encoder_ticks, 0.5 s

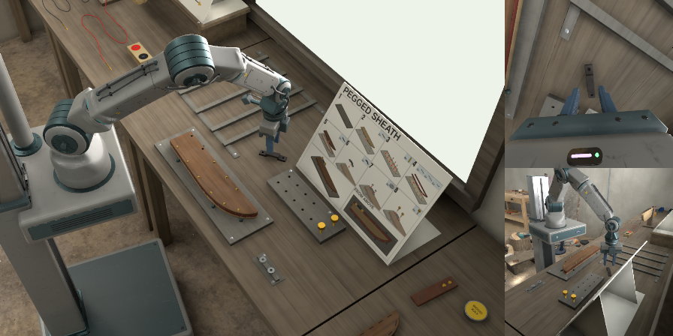R joints 25 51 33 96 -37 44 -111, 602 -24 861, -1 0 -100, 69 73 0, 36. Torso joints 553. Base. Camera 106 -1191 2190, 23 62 -75, 94 -35 -1
2335,2632,2418,3143,1626,2550,781,36,553,0,0,2048

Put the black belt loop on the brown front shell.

2326,2652,2409,3134,1615,2534,783,36,553,0,0,2048
